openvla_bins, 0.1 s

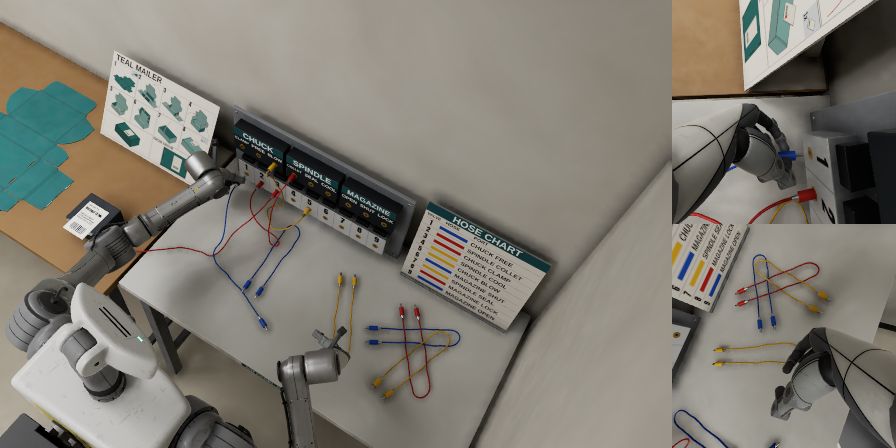R -30 307 1690, -38 -37 85, 62 58 53, 11, tips 16 31 122, 18 70 123, 7 47 80, -11 43 71. L -308 -131 2015, 74 16 65, 67 -14 -73, 0, tips 18 -38 122, 22 -61 123, 7 -48 68, -11 -46 61. Base. Camera 1715, 8 -54 -84

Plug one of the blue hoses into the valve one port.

128 128 128 128 128 128 27 128 128 128 128 128 128 128 128 128 128 128 128 129 127 129 127 128 128 1 128 128 128 128 128 128 128 128 128 128 128 128 128 128 128
